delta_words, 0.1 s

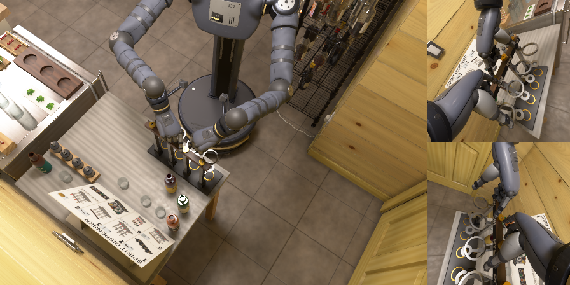R -93 1181 566, -1 100 0, 49 1 -87, 74, tips 15 -12 123, 10 110 121, 6 43 74, -10 40 66, -21 39 60. L 11 1177 529, 0 100 1, 98 0 21, 66, tips 15 12 123, 20 -93 128, 6 -44 74, -10 -40 66, -21 -39 60. Base. Camera 1463, 4 91 42, 100 -4 0

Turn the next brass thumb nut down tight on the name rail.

R right 6 away 3 ccw 2 close 15t500500500i511490505m500500499r500500500l499500499 L left 2 down 1 near 3 ccw 1 open 12t500500500i491474489m500500501r500500500l500500500 B500500500
